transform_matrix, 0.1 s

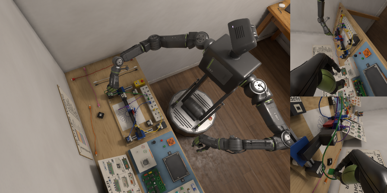R 676 -420 113, 68 -16 -72, 27 96 5, 0, tips 15 41 124, 17 52 126, 7 44 68, -10 41 61, -22 40 55. L 517 247 246, 67 0 -74, 0 100 0, 11, tips 15 -28 124, 15 -66 126, 6 -43 74, -10 -40 66, -21 -39 59. Base. Camera 881 167 1424, -27 -28 -92, -77 64 3
right matrix: -0.680 0.271 0.681 0.676 0.227 0.961 -0.156 -0.420 -0.697 0.049 -0.715 0.113; gripper: 0.000; thumb: 0.015 0.041 0.124; index: 0.017 0.052 0.126; middle: 0.007 0.044 0.068; ring: -0.010 0.041 0.061; little: -0.022 0.040 0.055
left matrix: -0.745 0.001 0.667 0.517 -0.002 1.000 -0.004 0.247 -0.667 -0.004 -0.745 0.246; gripper: 0.011; thumb: 0.015 -0.028 0.124; index: 0.015 -0.066 0.126; middle: 0.006 -0.043 0.074; ring: -0.010 -0.040 0.066; little: -0.021 -0.039 0.059
base: 0.000 0.000 0.000

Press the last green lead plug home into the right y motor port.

right matrix: -0.682 0.271 0.680 0.678 0.235 0.961 -0.147 -0.413 -0.693 0.060 -0.719 0.113; thumb: 0.016 0.047 0.122; index: 0.018 0.047 0.124; ring: -0.010 0.042 0.060; little: -0.022 0.040 0.054
left gripper: 0.012; thumb: 0.015 -0.029 0.124; middle: 0.006 -0.044 0.074; little: -0.021 -0.040 0.059
